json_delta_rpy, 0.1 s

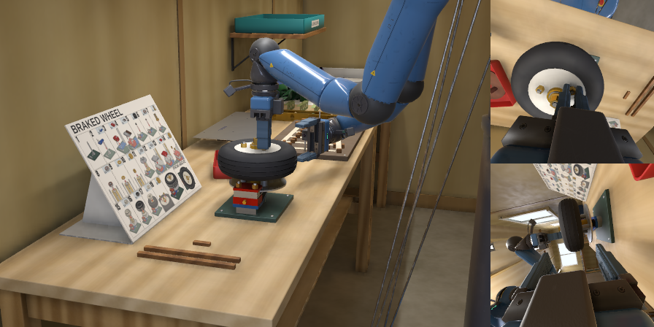R 389 -243 129, 41 91 0, 0 0 -100, 88. L 455 -23 178, 1 0 -100, 4 100 0, 12. Camera 179 1456 556, 21 -94 -28, -98 -21 -1

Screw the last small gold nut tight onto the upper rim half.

{"left": {"grip": 0.29}}
